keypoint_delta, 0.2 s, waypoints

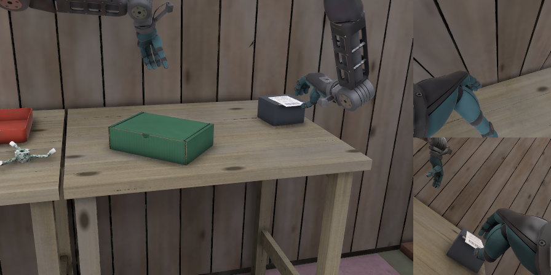R 301 349 1337, -28 71 65, -28 -70 65, 29, tips 15 25 124, 21 69 125, 4 69 125, -12 70 121. L -142 278 1459, 37 93 -2, 34 -16 -93, 96, tips 15 12 123, 21 -106 124, 4 -106 125, -12 -107 122. Base. Camera 458, 1 34 94, 100 -3 0

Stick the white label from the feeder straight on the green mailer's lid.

R508501501502503498499496504t500500500i500501500m500500500r500500500 L500500500t500500500i500500500m500501501r500501500 B500500500
